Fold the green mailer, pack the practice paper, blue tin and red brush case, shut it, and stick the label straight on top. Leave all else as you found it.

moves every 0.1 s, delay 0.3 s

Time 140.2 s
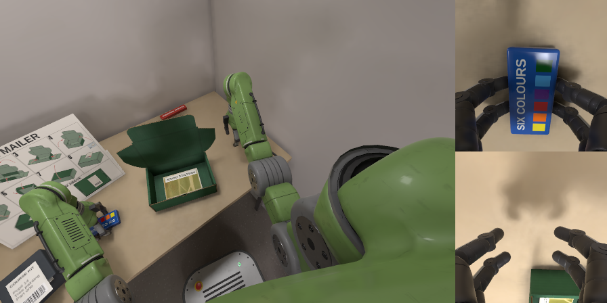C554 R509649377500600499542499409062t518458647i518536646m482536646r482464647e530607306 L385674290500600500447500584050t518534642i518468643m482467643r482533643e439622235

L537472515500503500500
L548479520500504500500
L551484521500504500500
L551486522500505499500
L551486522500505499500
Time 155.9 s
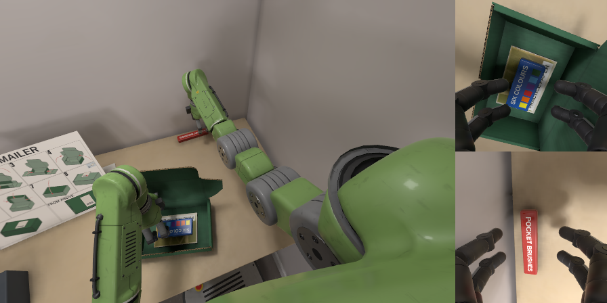C554 R468654402493598516540517410072t518456647i518544646m482544646r482456647e509601324 L447648287500600500458500591053t518534634i518466634m482466634r482534634e454612214

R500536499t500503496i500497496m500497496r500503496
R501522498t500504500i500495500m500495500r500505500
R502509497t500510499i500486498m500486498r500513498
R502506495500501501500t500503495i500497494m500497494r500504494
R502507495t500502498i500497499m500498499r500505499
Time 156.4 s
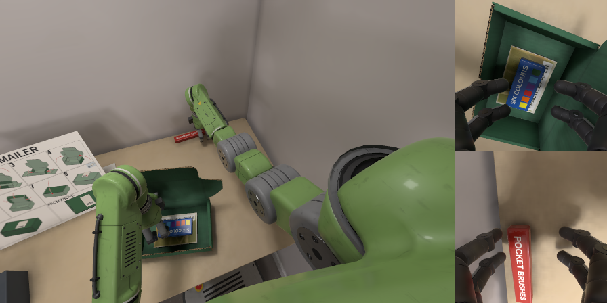C554 R468671401494599516539517409071t518456646i518543646m482543646r482457646e509605324 L447648287500600500458500591053t518534634i518466634m482466634r482534634e454612214

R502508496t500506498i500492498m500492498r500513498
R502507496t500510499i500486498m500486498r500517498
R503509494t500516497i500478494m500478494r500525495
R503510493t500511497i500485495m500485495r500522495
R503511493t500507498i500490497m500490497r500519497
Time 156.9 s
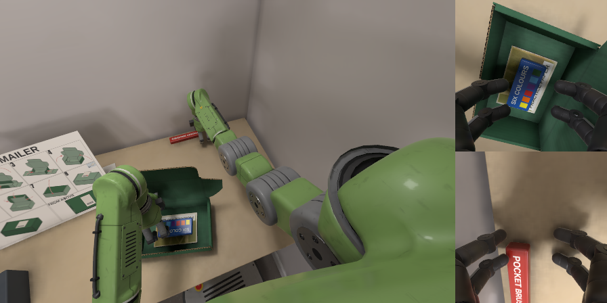C554 R468673401492598517538519409055t518463643i518535643m482535643r482462642e510607323 L447648287500600500458500591053t518534634i518466634m482466634r482534634e454612215

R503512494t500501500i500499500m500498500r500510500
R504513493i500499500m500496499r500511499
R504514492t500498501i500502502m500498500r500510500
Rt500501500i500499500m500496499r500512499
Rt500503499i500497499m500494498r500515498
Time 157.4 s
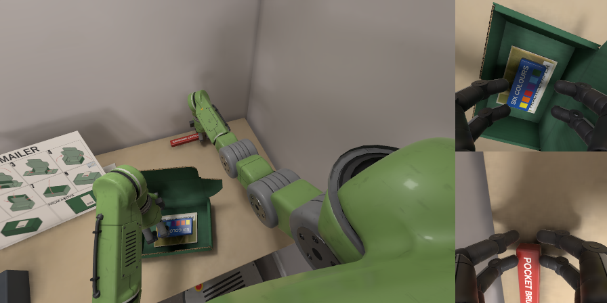C554 R468673401491598518537520409019t518479639i518514637m482518638r482475638e510609322 L447648287500600500458500591053t518534634i518466634m482466634r482534634e454612215

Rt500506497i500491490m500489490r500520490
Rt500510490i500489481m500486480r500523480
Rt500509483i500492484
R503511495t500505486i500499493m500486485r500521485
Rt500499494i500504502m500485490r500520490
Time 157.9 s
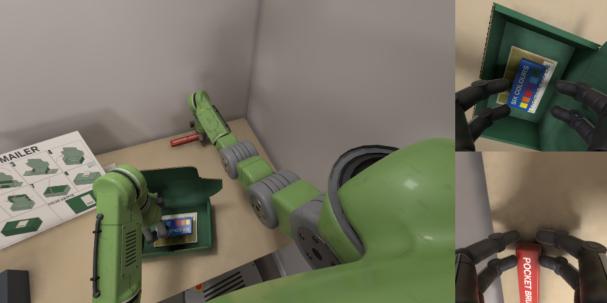C554 R468673401491598519537521409015t518481639i518512636m482516637r482475637e510610322 L447648287500600500458500591053t518534634i518466634m482466634r482534634e454612215

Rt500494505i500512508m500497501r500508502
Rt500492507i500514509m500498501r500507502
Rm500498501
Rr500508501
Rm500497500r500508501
